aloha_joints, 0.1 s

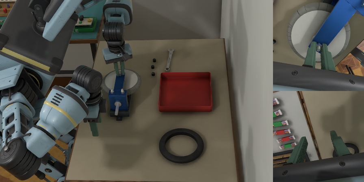R joints 140 75 -79 129 -67 109 -123, 357 -340 236, -1 0 -100, 0 100 0, 52. L joints 143 27 -104 125 -76 77 24, 375 79 126, 0 0 -100, -94 -35 0, 12. Torso joints 340. Base. Camera 678 -1379 1322, -12 74 -66, 99 9 -9
[2.498, 0.479, -1.810, 2.182, -1.325, 1.340, 0.418, 0.11, 2.450, 1.316, -1.387, 2.244, -1.174, 1.904, -2.139, 0.48, 0.340, 0.000, 0.000, 0.000]

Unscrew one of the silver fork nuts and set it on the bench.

[2.536, 0.472, -1.852, 2.185, -1.315, 1.295, 0.925, 0.00, 2.448, 1.316, -1.389, 2.243, -1.176, 1.902, -2.140, 0.48, 0.341, 0.000, 0.000, 0.000]
